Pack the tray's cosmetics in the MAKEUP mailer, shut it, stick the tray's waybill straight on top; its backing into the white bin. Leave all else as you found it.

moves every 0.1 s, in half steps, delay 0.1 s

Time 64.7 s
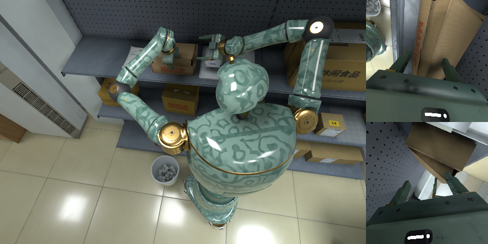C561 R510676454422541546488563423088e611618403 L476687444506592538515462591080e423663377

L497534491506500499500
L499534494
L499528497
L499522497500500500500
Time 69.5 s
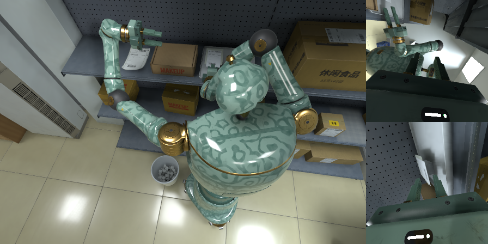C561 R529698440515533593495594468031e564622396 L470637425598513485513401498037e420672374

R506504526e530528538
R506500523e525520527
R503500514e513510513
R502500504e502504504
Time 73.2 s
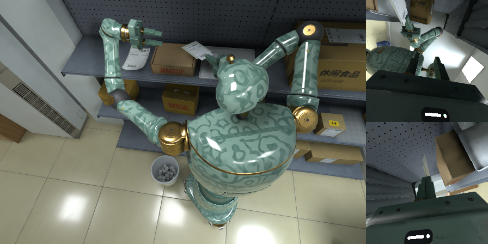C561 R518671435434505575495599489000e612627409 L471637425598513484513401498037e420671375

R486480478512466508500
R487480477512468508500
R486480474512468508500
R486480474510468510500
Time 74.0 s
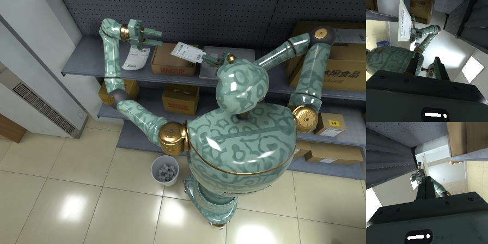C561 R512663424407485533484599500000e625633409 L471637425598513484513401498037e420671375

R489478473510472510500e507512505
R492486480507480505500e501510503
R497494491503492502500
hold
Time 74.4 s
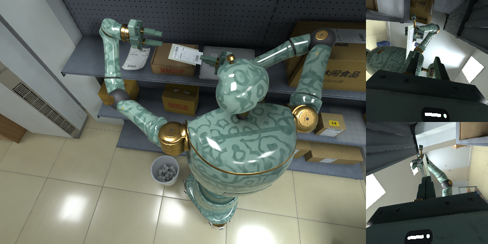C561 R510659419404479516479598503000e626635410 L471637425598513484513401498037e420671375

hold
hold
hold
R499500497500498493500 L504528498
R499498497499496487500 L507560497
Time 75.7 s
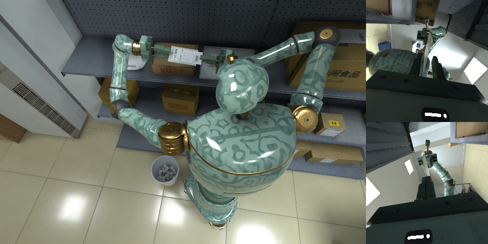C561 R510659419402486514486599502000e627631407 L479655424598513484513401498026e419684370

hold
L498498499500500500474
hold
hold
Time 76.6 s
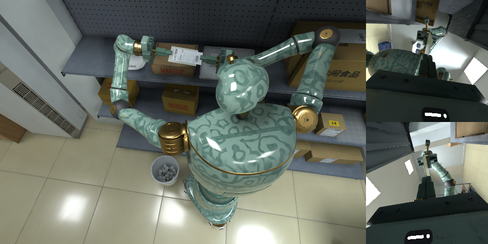C561 R510659419402486514486599502000e627631407 L479655423598513484513401498000e418684370

L514500497503500531500
L517500497506500538500
L512500496506500538500
L507500497506500538500
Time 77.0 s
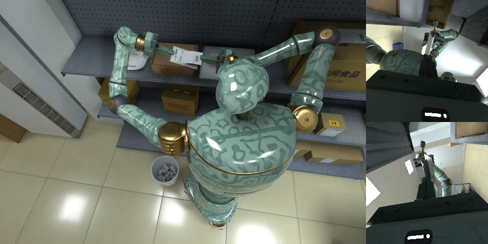C561 R510659419402486514486599502000e627631407 L482655423591538485538408494000e419675372

L506500499506500538500
L503498499506500538500
L498498499506500538500
L496498499506500538500
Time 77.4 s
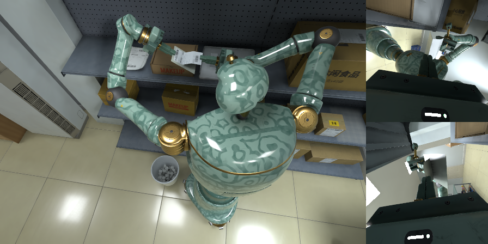C561 R510659419402486514486599502000e627631407 L482655423576563487563423490000e420663375

L493498500506500538500
L490498500507500536500
L487496501507500536500
L484496501505500535500
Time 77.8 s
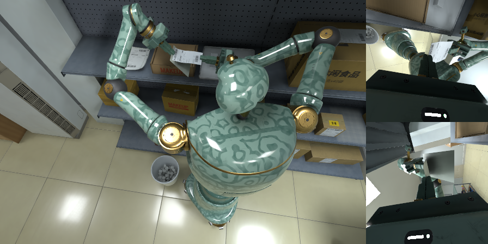C561 R510659419402486514486599502000e627631407 L480655424556583491582444487000e423652375

L482496502505500532500
L472502502503500524500
L464508502501500516500
L474506502502500508500
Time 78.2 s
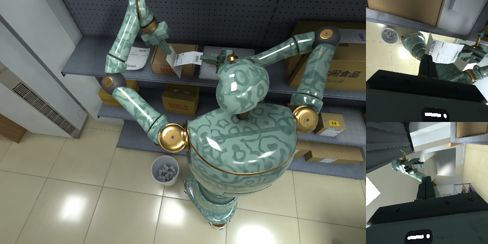C561 R510659419402486514486599502000e627631407 L474656424539592493591460486000e424644374

L490502500
hold
hold
L483530479504504505500
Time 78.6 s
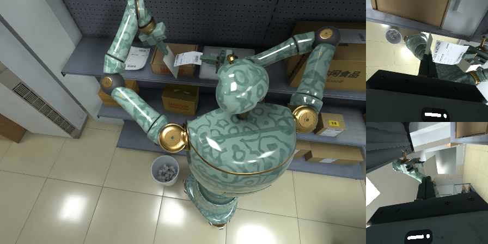C561 R510659419402486514486599502000e627631407 L472656425538592493591462486000e424644373

R497500505 L462562460505510511500
R481510531499500497500 L452574450505512511500
R467520562499500494500 L453574448505514511500
R461526578497502493500e457518524 L455572452505514513500
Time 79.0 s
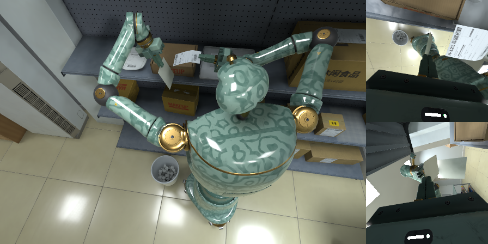C561 R507661424402488514488599502000e625632408 L464669416531595494592468478000e416650366

R462528581498502492500e451516522 L455572452505512513500
R461528578500502493500e451522522 L456572451505512511500
R460526577500502493500e448522520 L456572451505512511500
R460526579498502492500e443518517 L456568455504512512500
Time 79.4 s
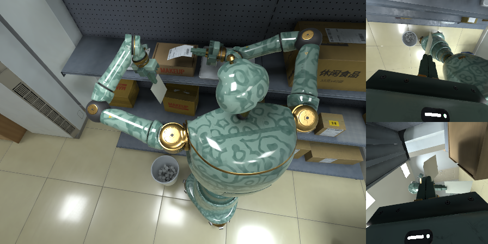C561 R497668443401494515494600501000e613638415 L453687404521598496592479466000e406660348

R462526581498502492500 L461560459504512512500
R464524574499502494500 L475538473
R468522565499502494500 L490516486501502503500
R480514544 L498504496
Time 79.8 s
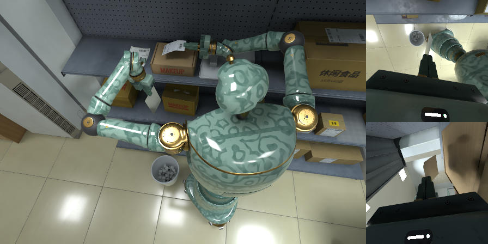C561 R489674459401499515499600500000e600643418 L447696398516599497591484461000e404663339

R493506522499502497500
R498500506
hold
hold
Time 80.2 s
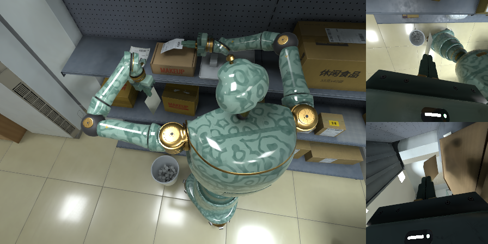C561 R488675462401500516500600500000e597643418 L447697398515599497591485461000e404663339

hold
R501514498
R499530497500498500500
R501540498498498492500e504520505
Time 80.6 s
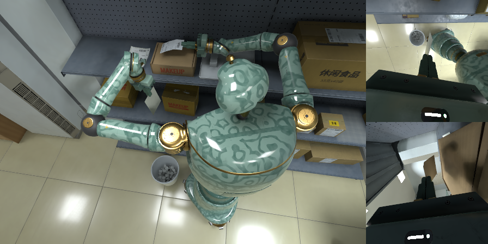C561 R487678462401500515500600500000e597645418 L447697398515599497591485461000e404663339

R504546498497498483500e503510502
R507534497497500479500e497490498
R505520496497500479500e493476493
R504512498497500479500e491474492
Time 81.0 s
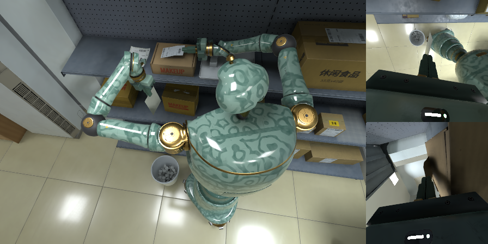C561 R488685462402513514512599498000e597646419 L447697398515599497591485461000e404663339

R503514499497500479513e490480493
R502508501499500487500e492486494
R501502498
hold
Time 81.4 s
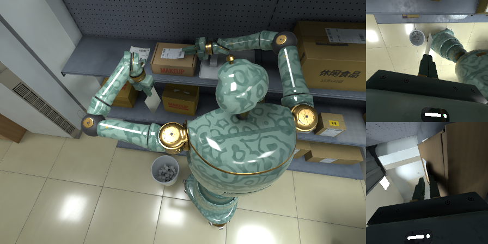C561 R489688462404524514524597496013e595642417 L447697398515599497591485461000e404663339

hold
R511496498
R523492494
R536490493499500497500
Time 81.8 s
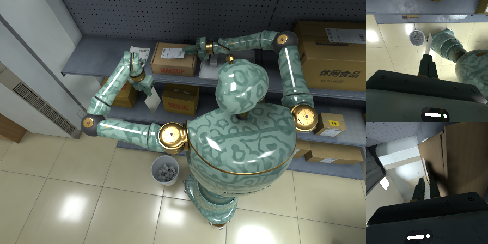C561 R491687461404524514524597497013e598641417 L447697398516599497591485461000e404663339

R543492493e542486495
R528494495e532500500
Re510500500
hold
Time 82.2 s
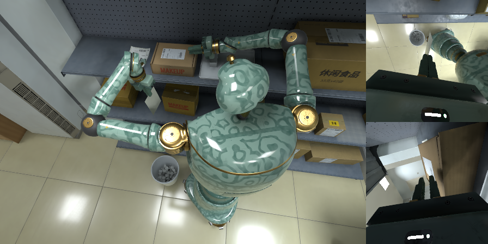C561 R497686461404525514525597496013e604639416 L447697398515599497591485461000e404663339

hold
R486488500497502486496 L499544487502502501500
R469476503495504475494e435438470 L499588477501504503500
R441480505497506476500e417458472 L494602469501504503500
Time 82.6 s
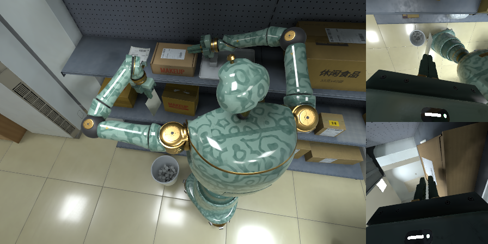C561 R494683461407534515534594494004e596632413 L447706396514599497590486459000e403665336

R424496509496508481500e402484477 L493600471
R419504512496510481500e394498474 L496600473501502503500
R416504513496510481495e393514473 L496600473502504504500
R413518511497510483500e388536472 L498600472502504504500
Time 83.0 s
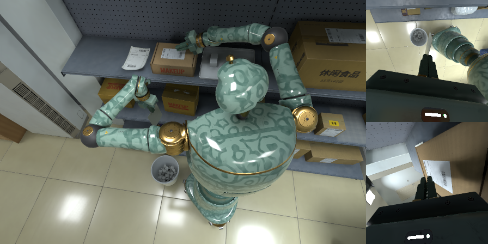C561 R476684464415549519548587489000e574631408 L446729390512599497589488457000e403670329

R415532507497508483500e398562479 L498600472
R446534504498506489500e444556493 L496600473501502503500
R483530503e483530503 L495598475502504504500
R502516501e498510503 L498598474502504504500
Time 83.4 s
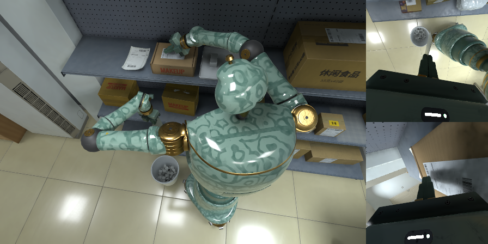C561 R464691465420556521555583485000e560642405 L445752384510599497589490455000e403673327

L499598473502502504500
R504492498 L496602473502502504500
R509480497 L496602473501504503500
R529484496 L496600473501504503500
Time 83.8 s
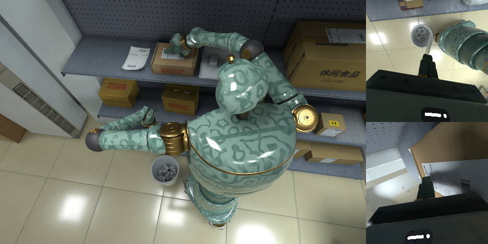C561 R465689465420556521554583485000e561639405 L445775378508600498588492453000e404680331

R545498494 L496598473502502504500
R532512495 L498598472502502504500
R512520496 L496600473502504504500
R501516498 L495600472
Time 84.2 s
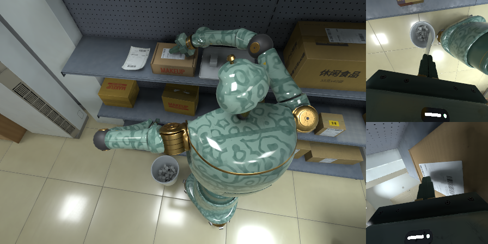C561 R472690464420556522554583485000e567635407 L444794373506600498587494451000e406687334

R500504500 L496598473501502503500
R503492499 L498598474502504504500
R508480498 L496600473
R529484496 L496596473501502503500
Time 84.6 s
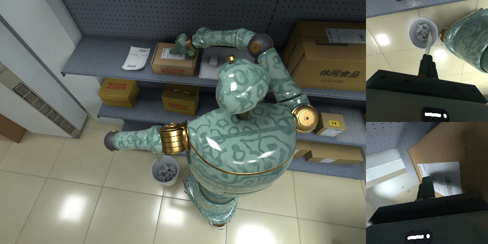C561 R472690464420556521554583485000e568635407 L443817367504600499586496449000e411700338

R547496491 L496598473502504504500e543566515
R536512493 L498600472502504504500
R513520499 L496598473
R500516500 L495600472501502503500
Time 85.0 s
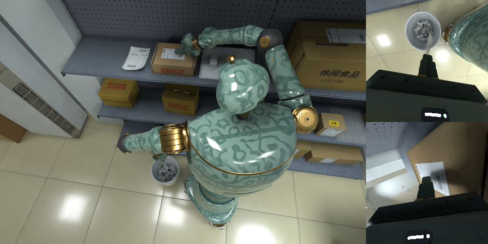C561 R479691463420556521554583485000e575632408 L443842360502600499585498447000e424720341

R498504499 L495592472501504506500
R501492498 L497556483
R508482496
R529484493
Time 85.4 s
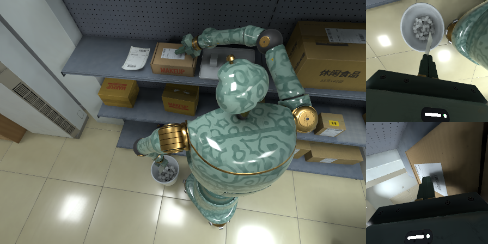C561 R480689463420556521554583485000e576630408 L442855357500600500584500445000e435729342

R547496491 L498500499
R537510496
R513520499
R500516500
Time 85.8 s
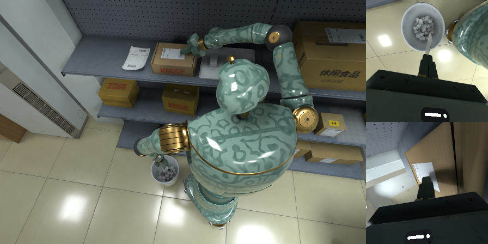C561 R487690462420556521554583485000e583629409 L442855357500600500584500445000e436730342

R498500499
R502472497
R509440494500502500500
R522420486500512500500
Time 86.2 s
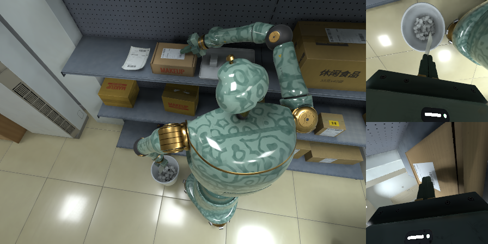C561 R487684462420556522554583485000e583625407 L442855357500600500584500445000e436730342

R536418476500520500500
R547426469502526501500
R554432467502528504500
R559438460502528504500
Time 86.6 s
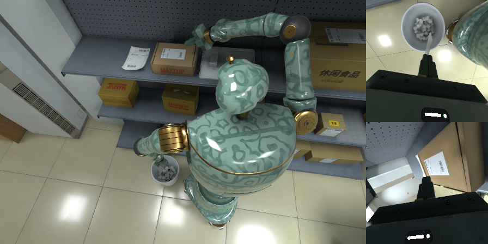C561 R497668456425554537549584477000e590608393 L442855357500600500584500445000e436730342

R561442457501528503500
R562446455501528503500
R557450459502524504500
R535470473502514501500
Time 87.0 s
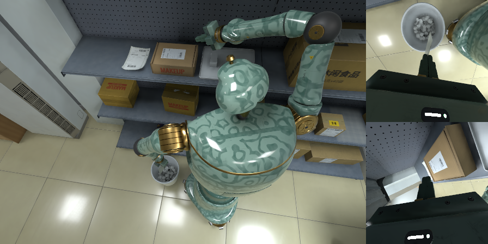C561 R510656446432552552541586468000e597596374 L442855357500600500584500445000e436730342

hold
R501500503
hold
hold
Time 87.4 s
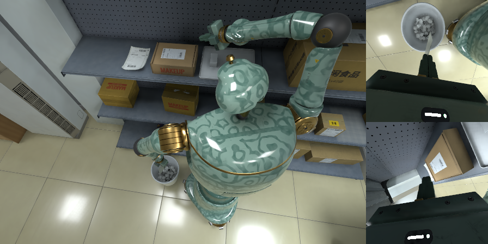C561 R512655445434552554541585468000e597595371 L442855357500600500584500445000e436730342

hold
R502498497500502500530
R516482487501508503500e523494484
R535466473502514504500e566496492
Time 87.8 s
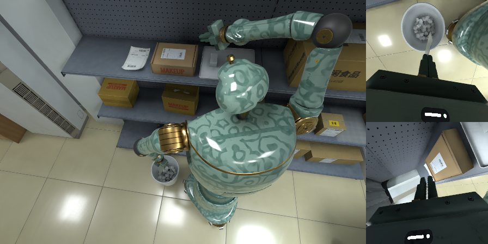C561 R512654445434552555540586467021e597594371 L442855357500600500584500445000e436729342

R548464465501516503500e586504498
R530484477e548506501
Re513502502
hold
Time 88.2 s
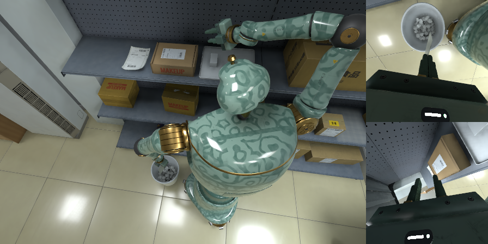C561 R519648440437550560536587465030e610595370 L442855357500600500584500445000e436729342

hold
R503500499
R504508501e515518520 L501506498e498510496
R501522503e527538538 L501520498e497524491
